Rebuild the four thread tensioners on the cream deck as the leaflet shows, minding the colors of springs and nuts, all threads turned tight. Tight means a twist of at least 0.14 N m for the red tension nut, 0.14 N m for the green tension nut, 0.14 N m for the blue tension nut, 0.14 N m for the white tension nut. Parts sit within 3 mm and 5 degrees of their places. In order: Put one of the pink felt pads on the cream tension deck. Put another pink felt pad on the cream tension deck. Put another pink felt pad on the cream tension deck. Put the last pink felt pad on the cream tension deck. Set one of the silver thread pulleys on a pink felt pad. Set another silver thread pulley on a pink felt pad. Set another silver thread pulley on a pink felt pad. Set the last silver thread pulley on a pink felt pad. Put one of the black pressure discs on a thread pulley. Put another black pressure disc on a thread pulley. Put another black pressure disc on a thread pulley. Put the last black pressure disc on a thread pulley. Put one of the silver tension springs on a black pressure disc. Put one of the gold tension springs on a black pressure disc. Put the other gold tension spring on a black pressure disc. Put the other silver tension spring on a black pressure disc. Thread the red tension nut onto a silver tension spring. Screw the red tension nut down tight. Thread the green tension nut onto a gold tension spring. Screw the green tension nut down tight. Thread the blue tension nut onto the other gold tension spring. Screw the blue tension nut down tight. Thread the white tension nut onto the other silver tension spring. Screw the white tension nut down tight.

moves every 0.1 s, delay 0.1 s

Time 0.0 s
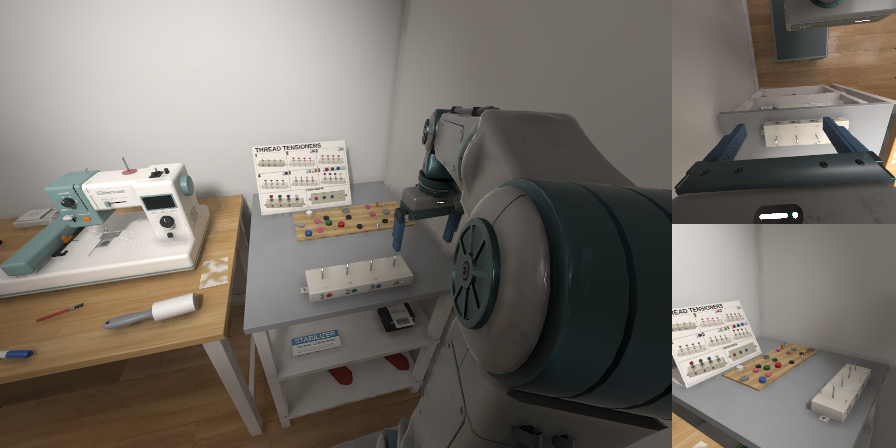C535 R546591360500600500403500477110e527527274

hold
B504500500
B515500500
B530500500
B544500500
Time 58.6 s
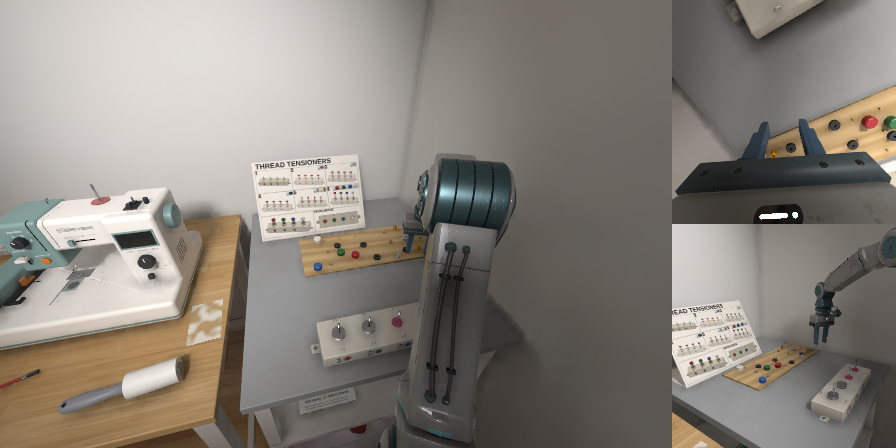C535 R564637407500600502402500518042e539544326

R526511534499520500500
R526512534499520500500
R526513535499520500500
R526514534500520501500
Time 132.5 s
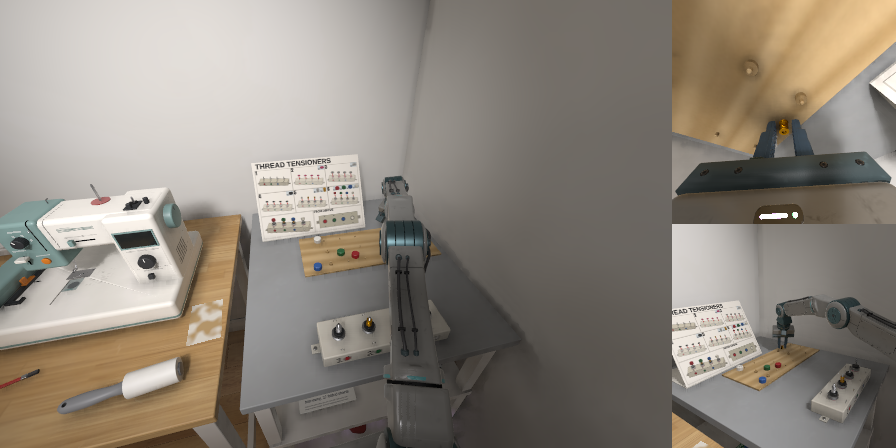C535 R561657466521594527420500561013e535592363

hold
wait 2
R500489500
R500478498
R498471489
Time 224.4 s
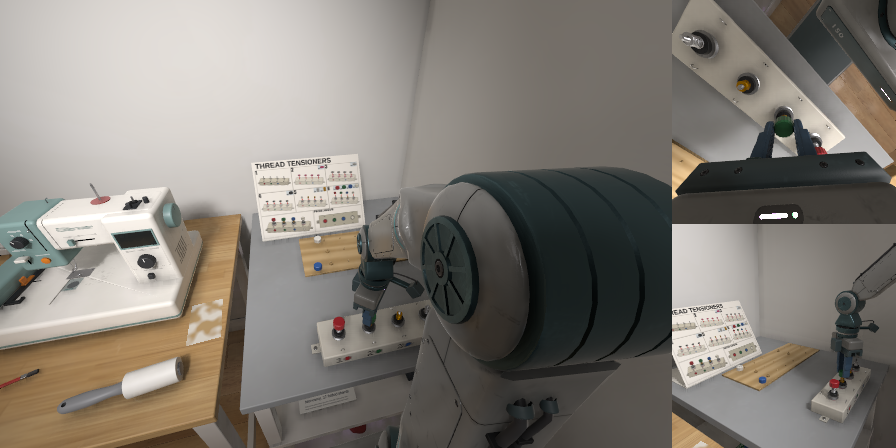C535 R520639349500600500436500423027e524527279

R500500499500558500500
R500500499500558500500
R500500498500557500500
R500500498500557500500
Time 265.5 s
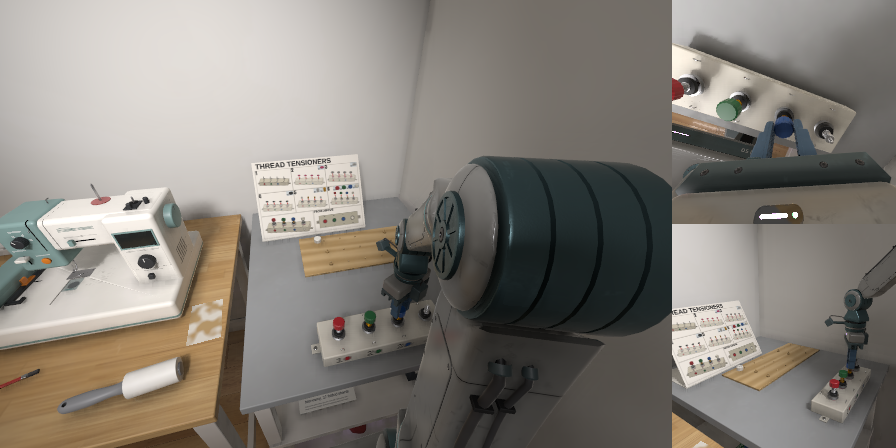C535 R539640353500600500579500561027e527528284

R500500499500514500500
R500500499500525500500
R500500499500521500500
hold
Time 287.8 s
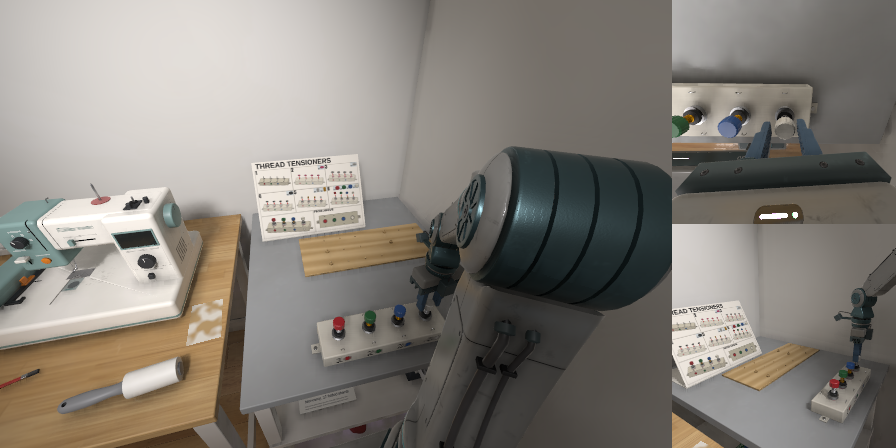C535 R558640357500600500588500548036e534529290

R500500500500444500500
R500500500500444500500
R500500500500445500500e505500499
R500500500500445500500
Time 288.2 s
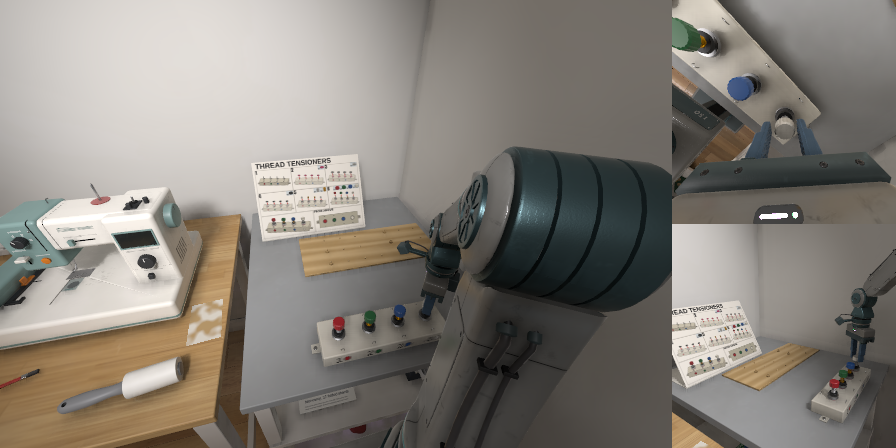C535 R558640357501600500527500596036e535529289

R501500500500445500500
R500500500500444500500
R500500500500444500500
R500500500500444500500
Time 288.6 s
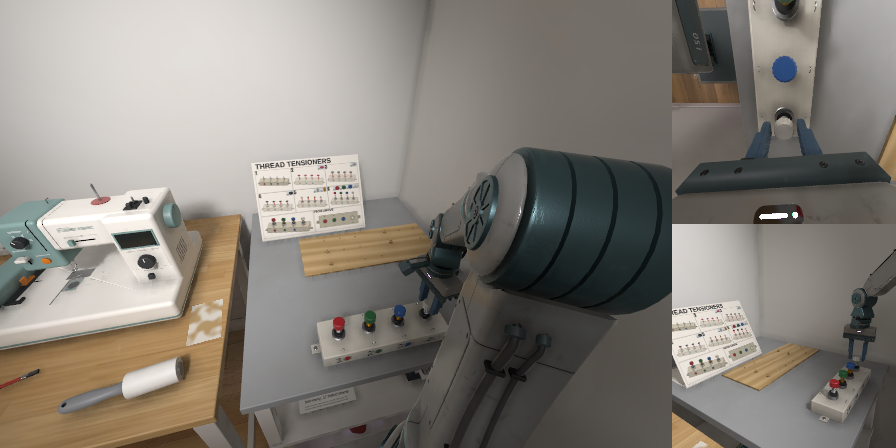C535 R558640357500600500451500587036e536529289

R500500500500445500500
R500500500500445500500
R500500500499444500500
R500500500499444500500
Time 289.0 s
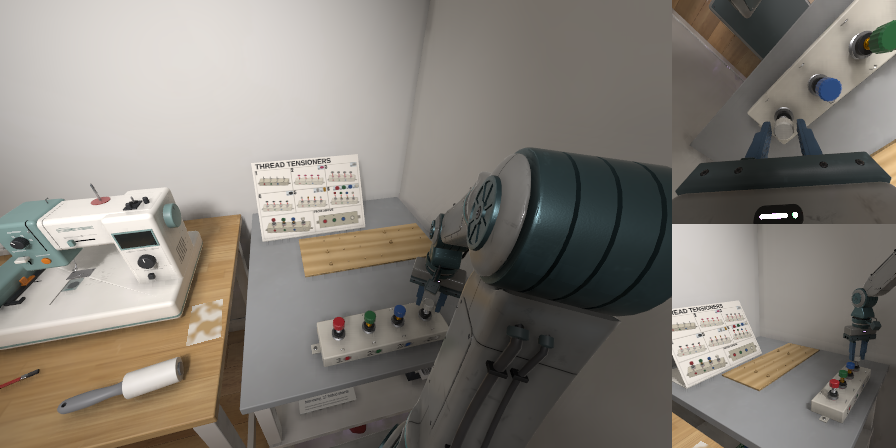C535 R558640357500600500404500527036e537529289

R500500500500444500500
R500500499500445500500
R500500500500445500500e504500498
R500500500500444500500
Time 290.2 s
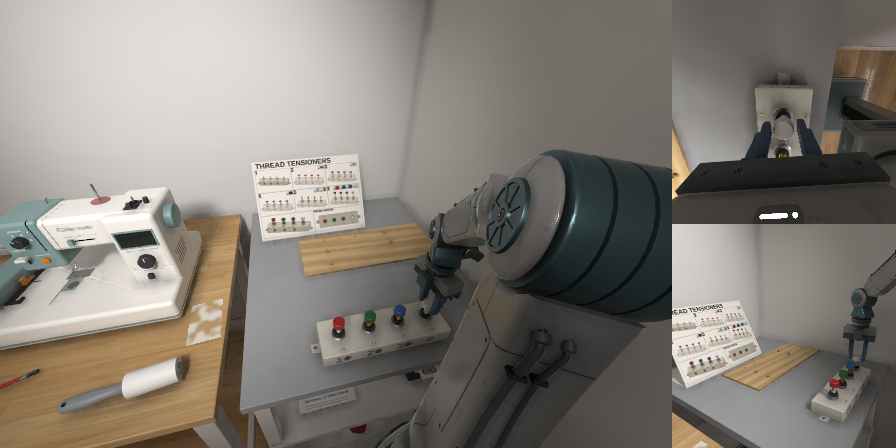C535 R558640357500600499541499409036e540529288

R499500500500457500500
R500500499500478500500
hold
R500500500500499500500
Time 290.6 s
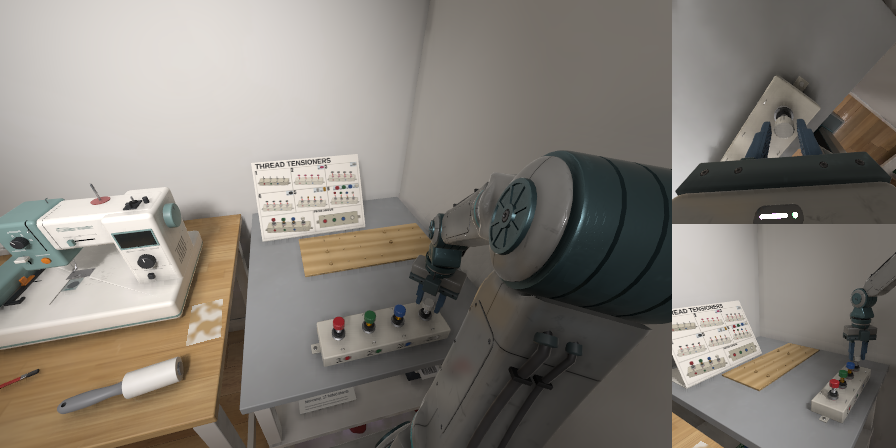C535 R558640357501600499580499439036e540529288

R500500500500500500464
hold
hold
hold
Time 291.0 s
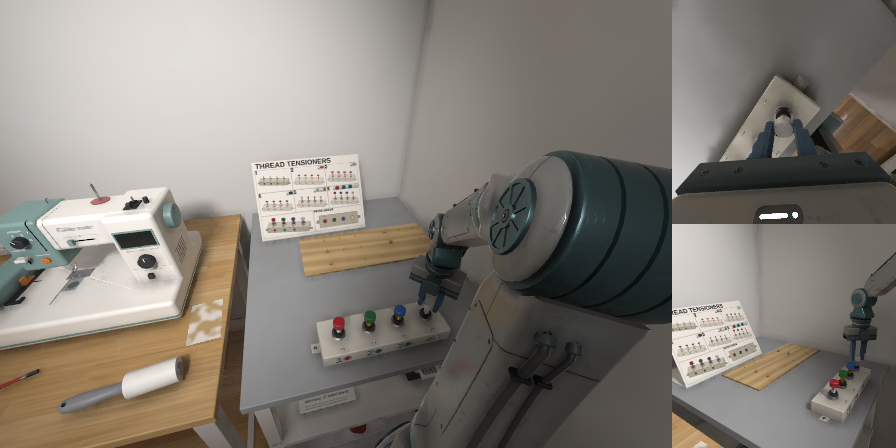C535 R558640357501600499580499440027e540529288

R500500501500512500500
R500500500501533500500
R500500500501549500500
R500500500500555500500
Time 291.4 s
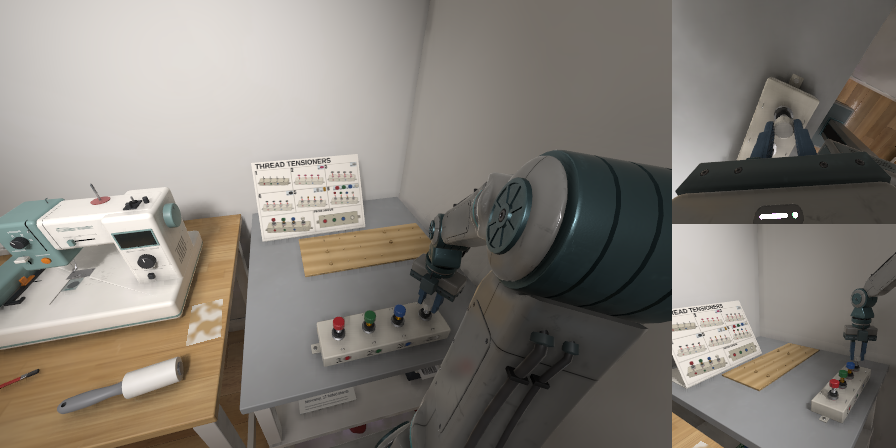C535 R558640357501600500551500414027e539529288

R500500500500555500500
R500500500500555500500
R500500500500556500500
R500500499501556500500e500499499
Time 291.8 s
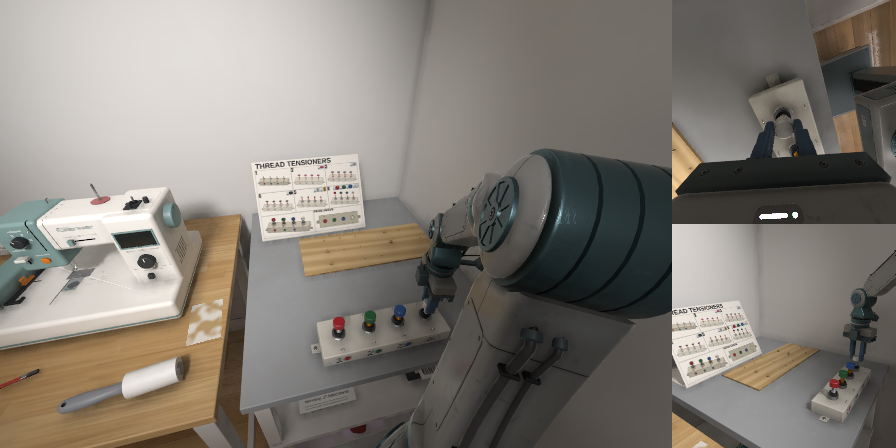C535 R558640357500600499475500403027e538529289

R500499499501556500500
R500499499500556500500
R500499499500556500500
R500499498500555500500
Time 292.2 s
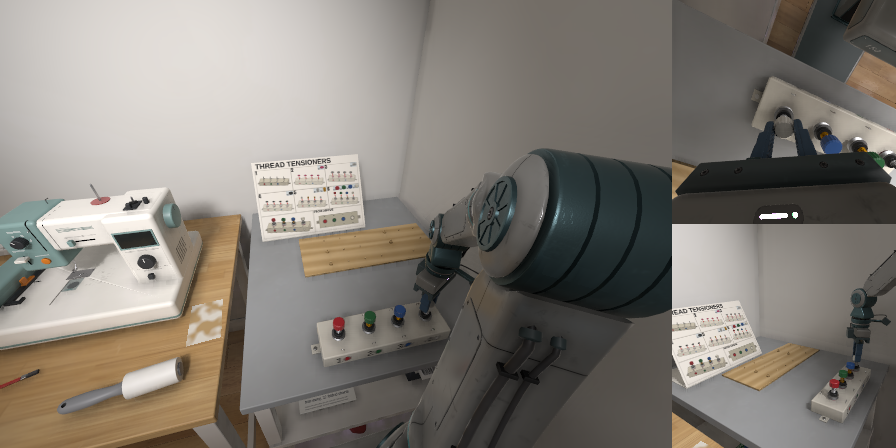C535 R558640357500600500413500450027e538529289

R500499498500555500500
R500499498500556500500
R499499498500556500500
R499499498500556500500
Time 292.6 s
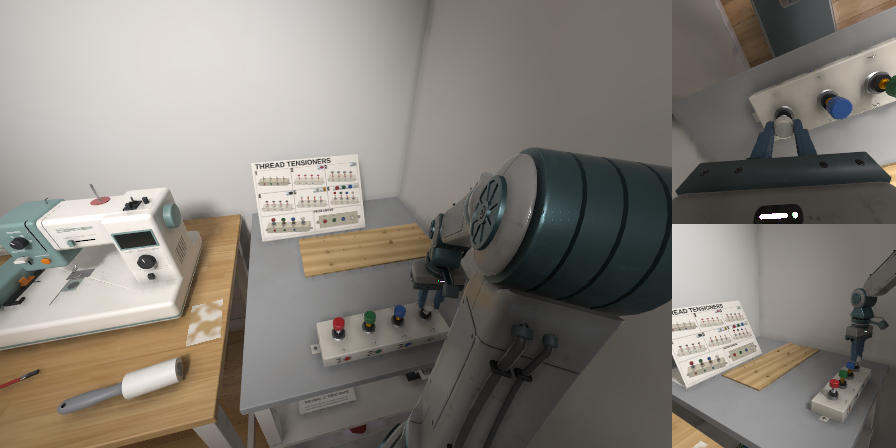C535 R558640357501600500403500526027e537529289

R499499498500555500500
R499499498500555500500
R498499498500556500500
R498499498500556501500
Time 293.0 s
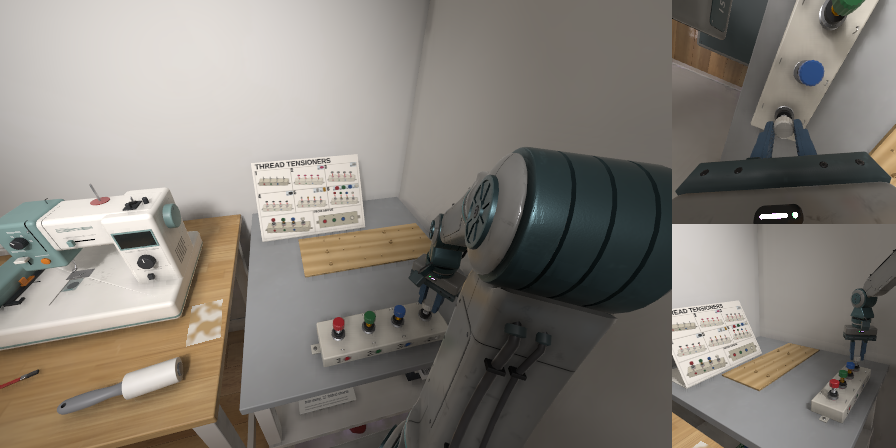C535 R558640357501600500450500587027e536529289

R498499499500556501500
R498499499500555501500
R498499499500555500500
R498499499500556500500
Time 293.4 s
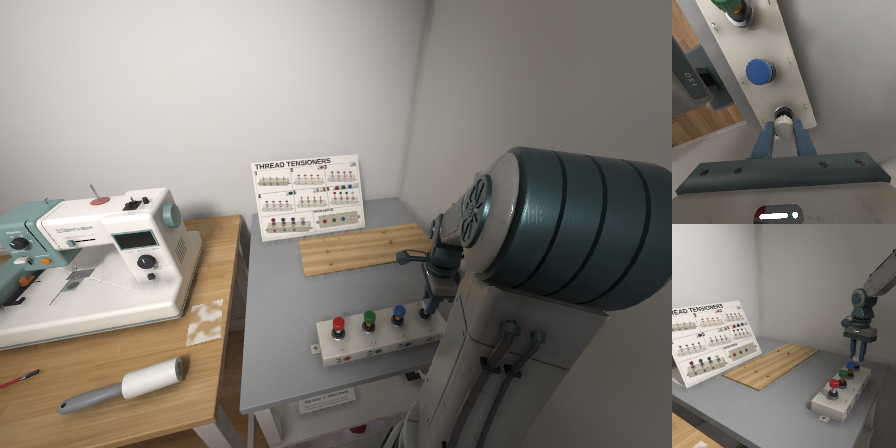C535 R558640357501600500526500596027e535529290

R498499500501556500500
R498499500501555500500
R498499500501555500500
R498499500501556500500
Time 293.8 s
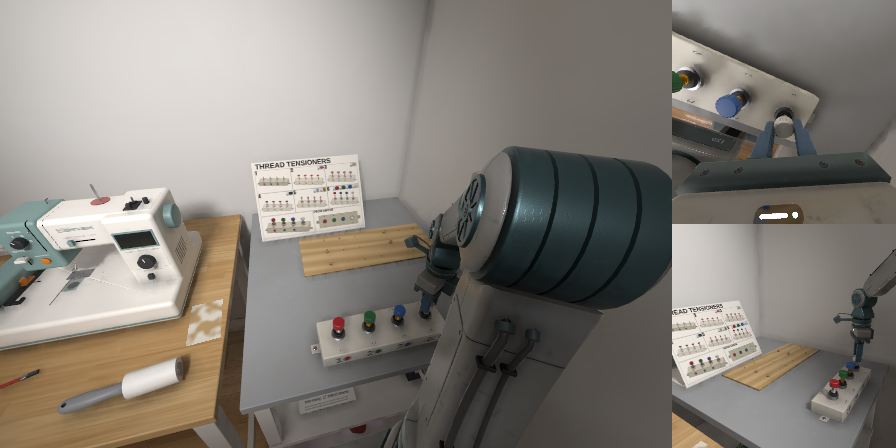C535 R558640357501600499587500549027e534529290

R499499501501544500500
R499499501500523500500
hold
hold
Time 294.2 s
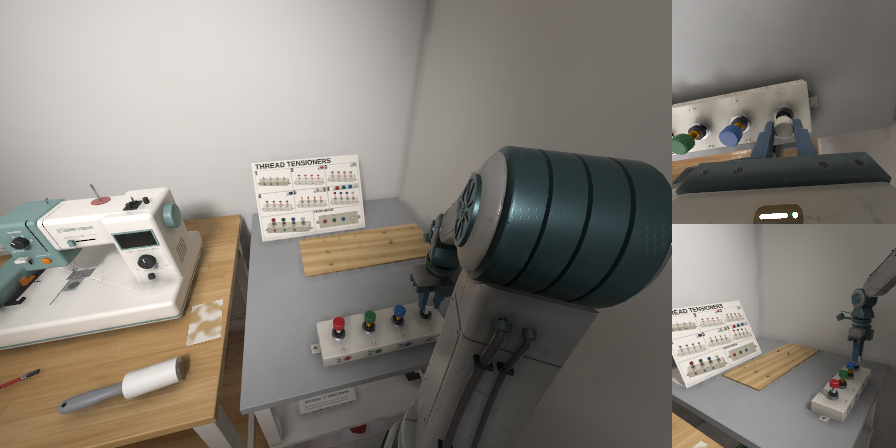C535 R558640357500600499599500511027e534529290

hold
R499499501501499500510
R499499501501499500509
hold
hold
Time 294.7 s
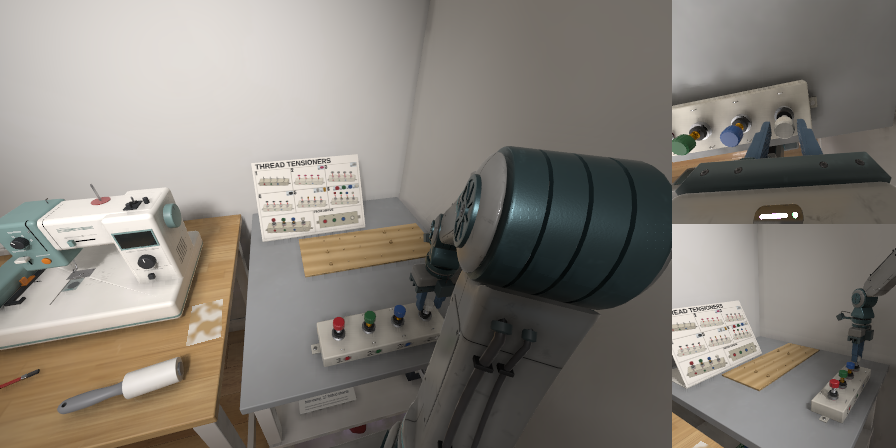C535 R558640357500600500599500511036e534529290

R500500500500488500500
R500500500500467500500e504500499
R500500500500451500500
R501500500500446500500
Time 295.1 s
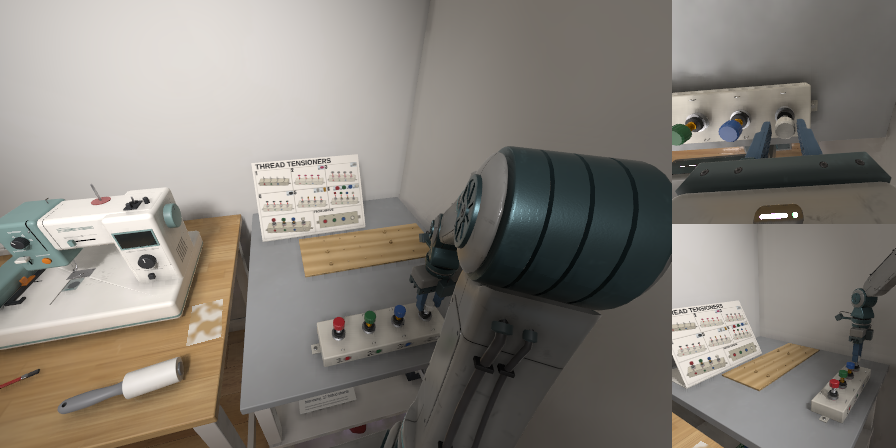C535 R558640357500600500595500531036e534529290

R500500500500445500500
R500500500500444500500
R500500500500444500500
R500500500500444500500
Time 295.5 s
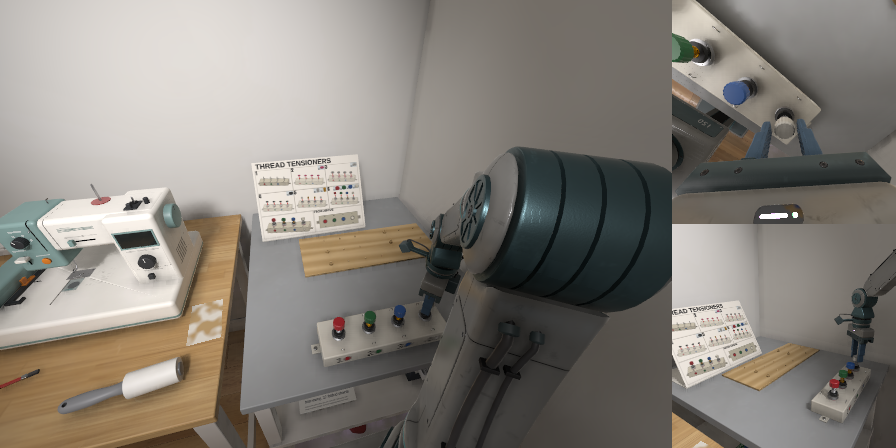C535 R558640357500600500537500593036e535529290

R500500500500444499500
R500500500500445499500
R500499500500445500500
R500499500499444500500
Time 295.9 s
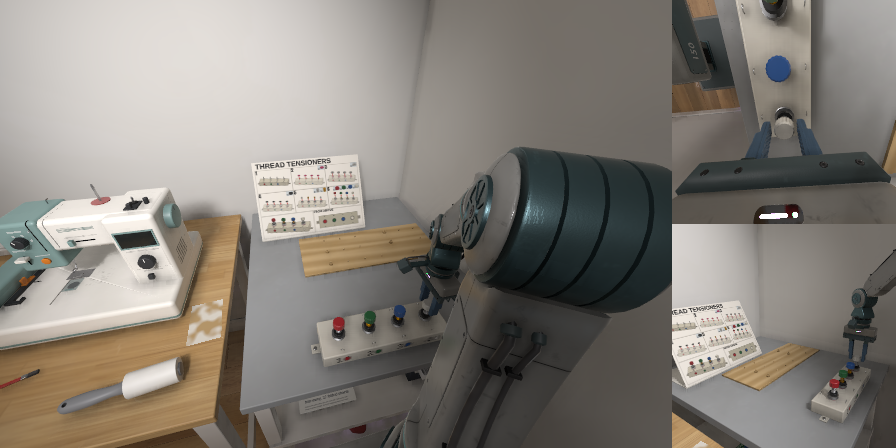C535 R558640357501600500460500592036e535529289

R500500500499444500500e505501499
R500501500500445500500
R500500500500445500500
R500500500500444500500
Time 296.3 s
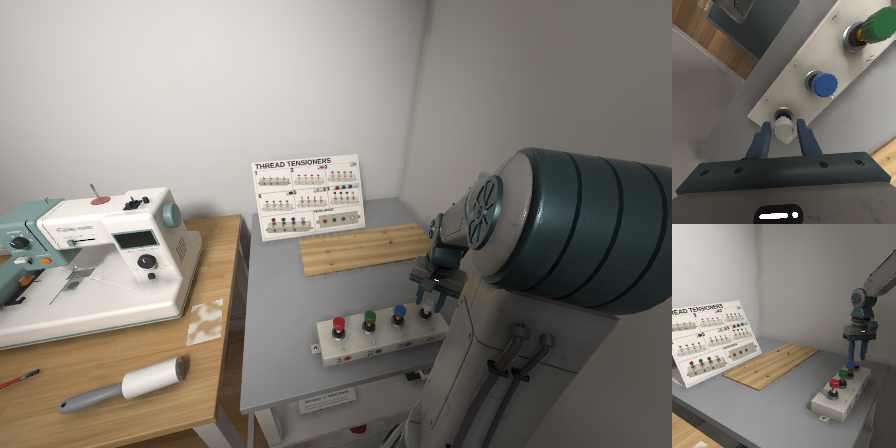C535 R558640357500600500407500537036e537529289

R500500500500444500500
R500500500500445500500
R500500500500445500500
R500500500500444500500
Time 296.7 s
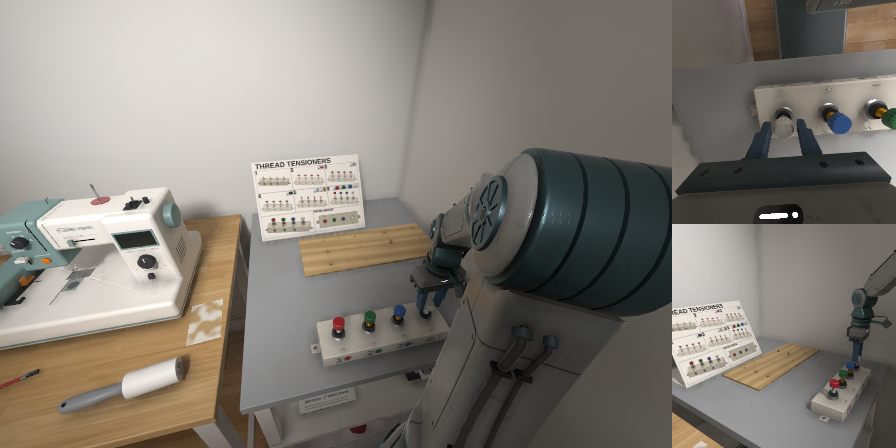C535 R558640357500600500408500460036e537529289

R500500500500444500500
R500499499500444499500e505500498
R500500500500445499500
R501500500500445500500
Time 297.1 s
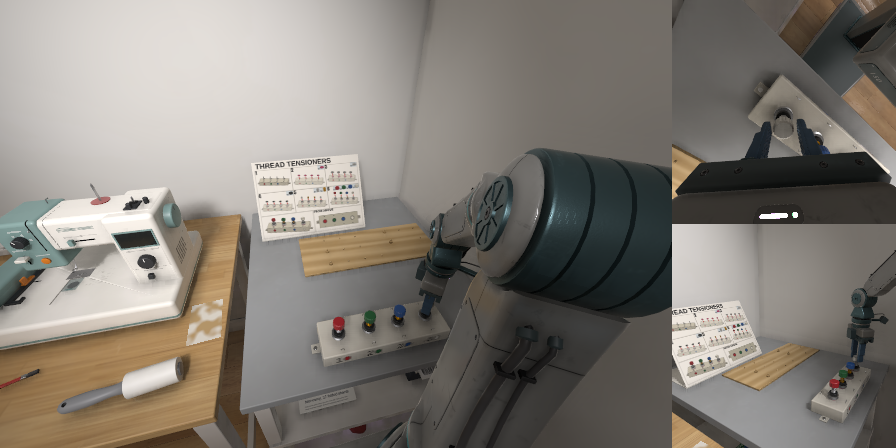C535 R558640357501600500464500407036e539529288

R500500500500444500500
R499500500500444500500
R500500500500445500500
R500500500500445500500
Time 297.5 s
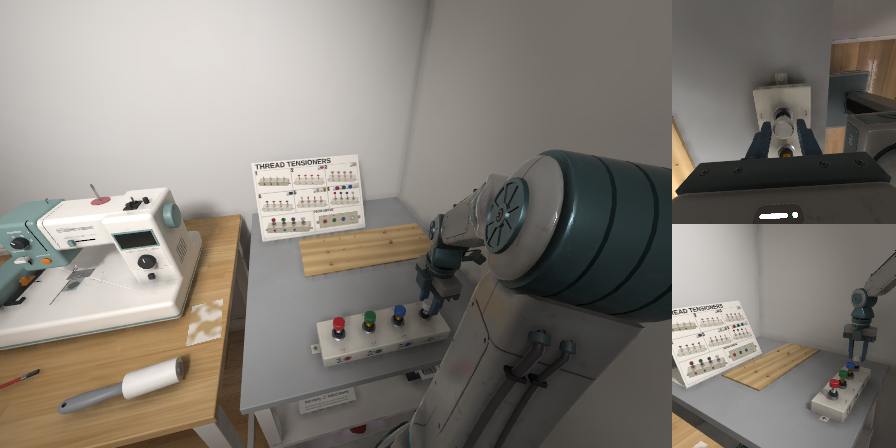C535 R558640357500600500541500409036e540529288

R500500500500456500500
R500500500500477500500
hold
hold
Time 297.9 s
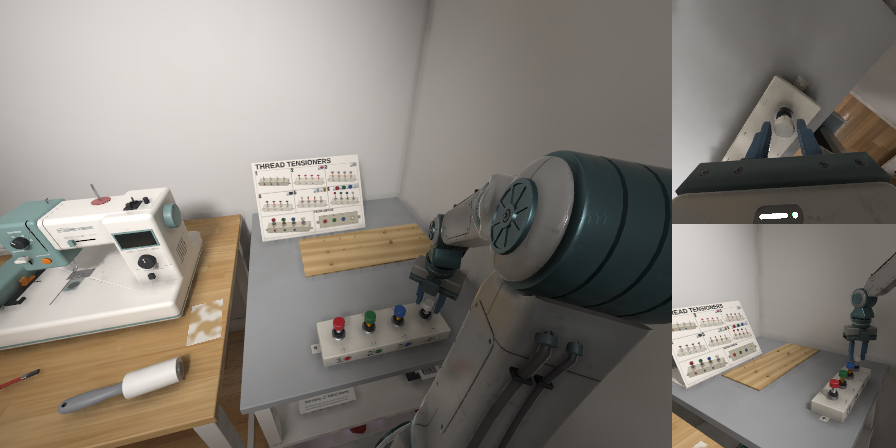C535 R558640357500600500579500439036e541529288

R500500499500500500464
hold
R500500500
hold
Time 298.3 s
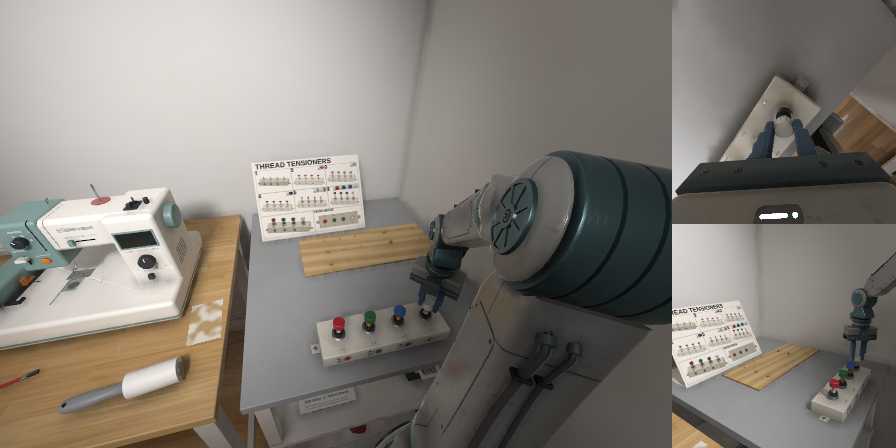C535 R558640357500600500580500440027e541529288

R500500500500512500500
R500500500500533500500
R500500500500549500500
R500500500500555500500
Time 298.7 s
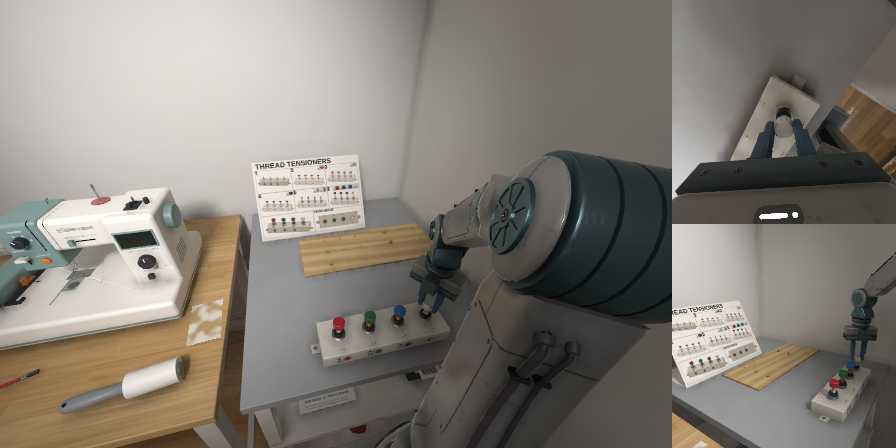C535 R558640357500600500559500419027e540529288

R500499500500556500500
R500499500500556500500
R500499500500556500500
R500499499500555500500
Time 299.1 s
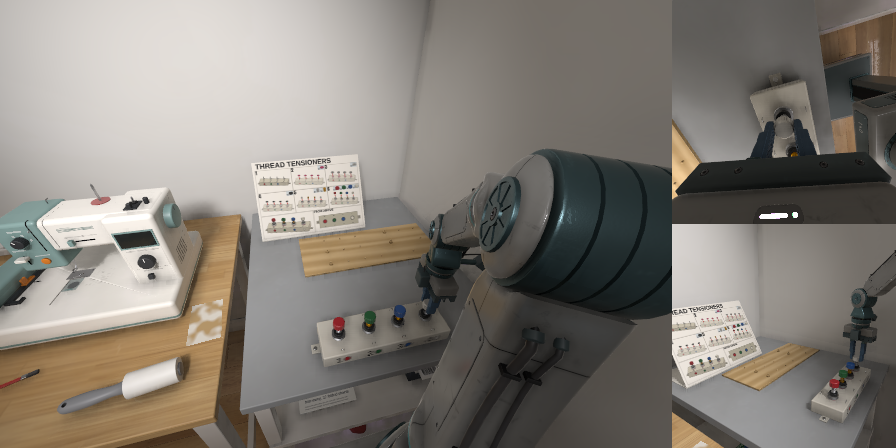C535 R558640357500600500484500401027e538529289

R500499499500555500500
R500499499500556500500
R500499499500556500500
R500499499500556500500
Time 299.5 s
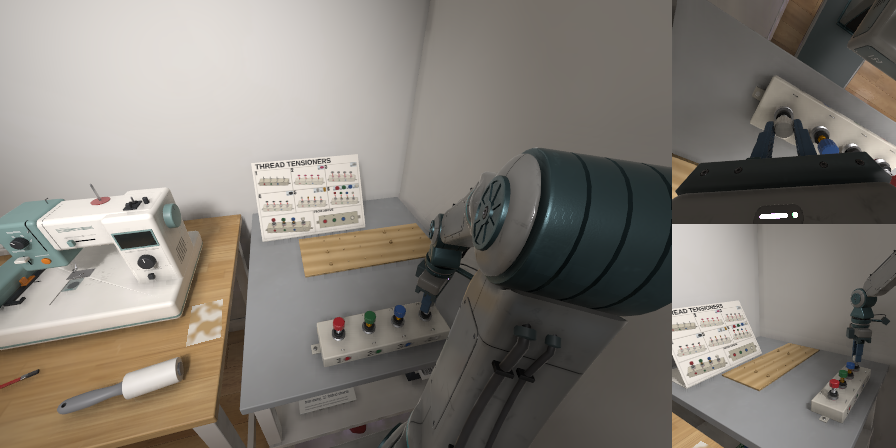C535 R558640357500600500419500442027e537529289

R500499499500556500500
R499499499500556500500e500500498
R499499498500555500500
R499499498500555500500
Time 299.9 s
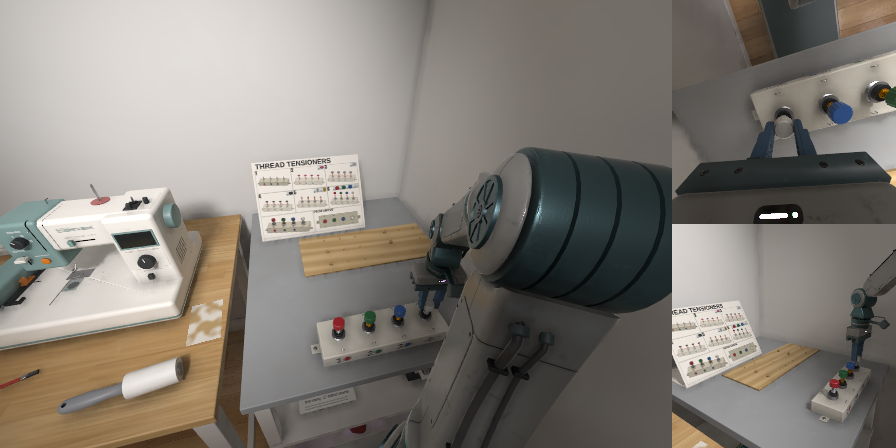C535 R558640357500600500401500517027e537529289

R499499498500555500500
R499499498500556500500
R499499499500556500500
R499499499500556500500
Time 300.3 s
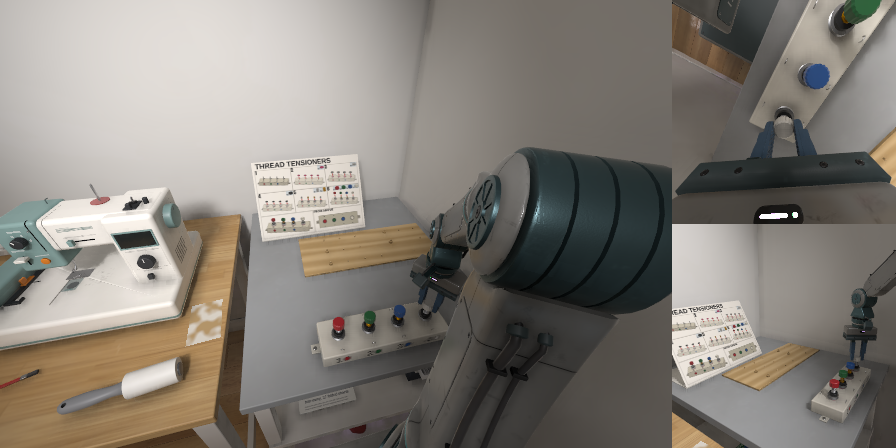C535 R558640357500600500434500575027e536529289

R498499499500556500500
R498499499500556500500
R498499499500555500500
R498499499500555500500
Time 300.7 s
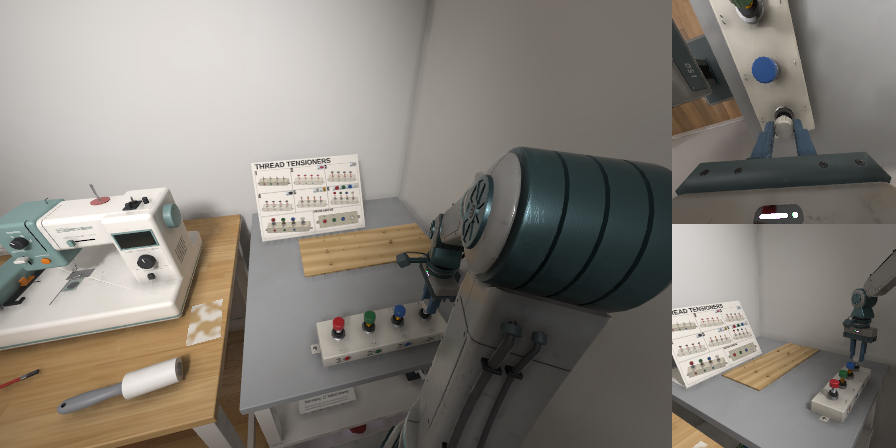C535 R558640357501600500518500598027e535529290

R498499500500555500500
R498499500500556500500
R498499500500556500500
R499499500500556500500
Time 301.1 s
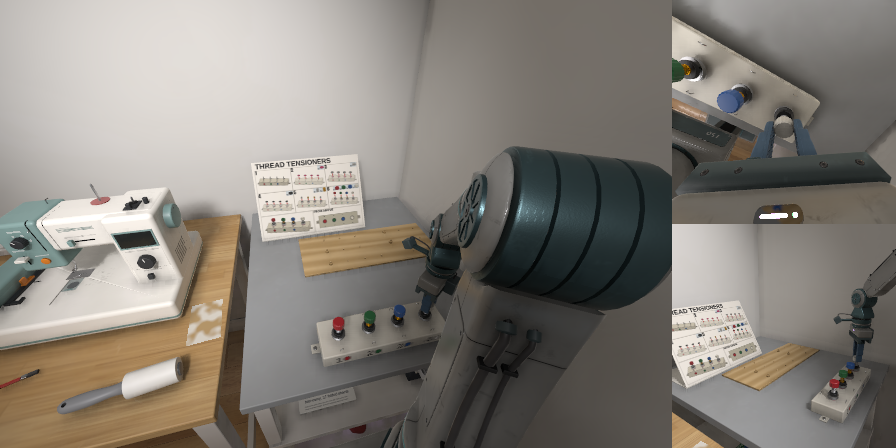C535 R558640357501600500582500557027e534529290

R499499500501544500500
R499499500501523500500
hold
hold
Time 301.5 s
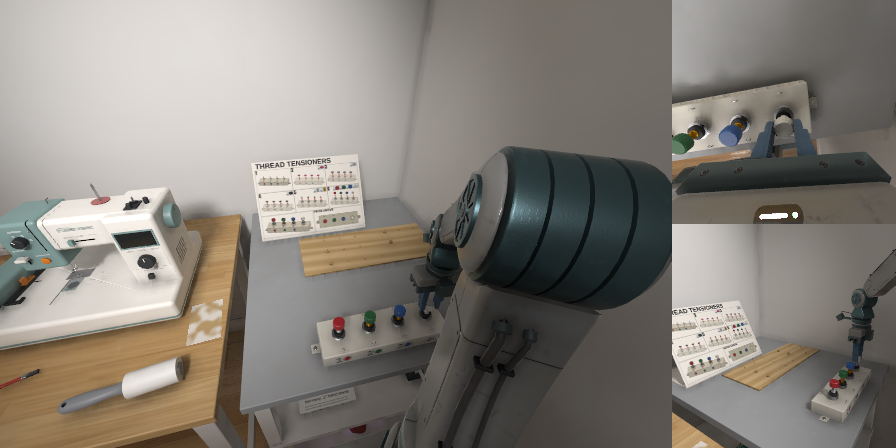C535 R558640357501600500599499511027e534529290

R499499500500499500510
R499499500500499500509
hold
hold
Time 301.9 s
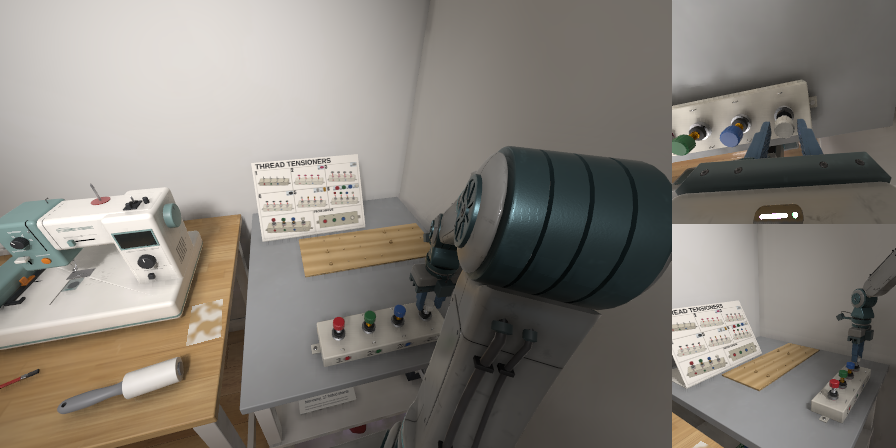C535 R558640357501600500599499511037e534529290

R500500501500497500500
R500500500500478500500
R500500500500458500500
R500500500500447500500e505500498
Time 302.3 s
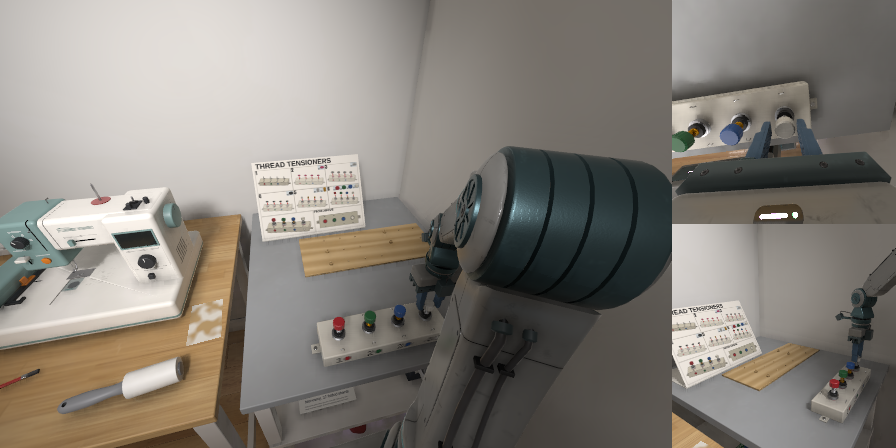C535 R558640357501600500595499530036e534529290

R500500500500445500500
R501500500500444500500
R500500500500444500500
R500500500500444500500
